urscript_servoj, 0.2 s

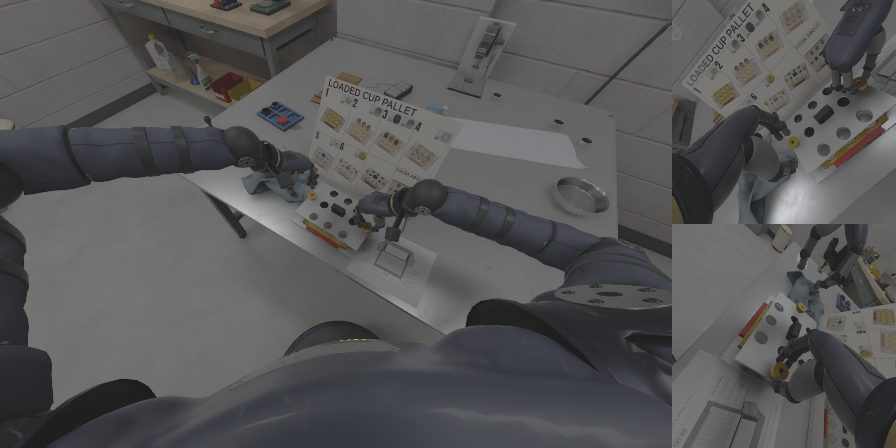R joints 25 57 -48 126 47 -57 14, 420 -164 802, 0 0 -100, 73 69 0, 22, tips 14 28 124, 24 65 125, 6 65 125, -10 40 58, -21 40 53. L joints 94 29 -110 101 74 -36 26, 525 -1 879, 0 0 -100, -56 83 0, 37, tips 15 -21 124, 24 -73 126, 6 -73 125, -10 -40 66, -21 -39 60. Torso joints 661. Base. Camera 116 -13 1356, 51 -10 -86, -19 -98 0
servoj([0.4352, 0.9882, -0.8434, 2.1906, 0.8137, -0.9942, 0.2438]) # right
rq_move(196) # right
set_thumb([0.014, 0.028, 0.124]) # right
set_index([0.024, 0.065, 0.125]) # right
set_middle([0.006, 0.065, 0.125]) # right
set_ring([-0.010, 0.040, 0.058]) # right
set_little([-0.021, 0.040, 0.053]) # right
servoj([1.6377, 0.5022, -1.9272, 1.7635, 1.2876, -0.6274, 0.4451]) # left
rq_move(157) # left
set_thumb([0.015, -0.021, 0.124]) # left
set_index([0.024, -0.073, 0.126]) # left
set_middle([0.006, -0.073, 0.125]) # left
set_ring([-0.010, -0.040, 0.066]) # left
set_little([-0.021, -0.039, 0.060]) # left
set_torso([0.661])
set_base([0.000, 0.000, 0.0000])

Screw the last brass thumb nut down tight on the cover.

servoj([0.3287, 0.8641, -0.7897, 2.2810, 0.4133, -1.2692, 0.7504]) # right
rq_move(235) # right
set_thumb([0.016, 0.040, 0.121]) # right
set_index([0.023, 0.057, 0.123]) # right
set_middle([0.005, 0.058, 0.123]) # right
set_ring([-0.010, 0.041, 0.057]) # right
set_little([-0.021, 0.041, 0.052]) # right
set_ring([-0.010, -0.040, 0.065]) # left
set_base([0.000, 0.000, -0.0002])
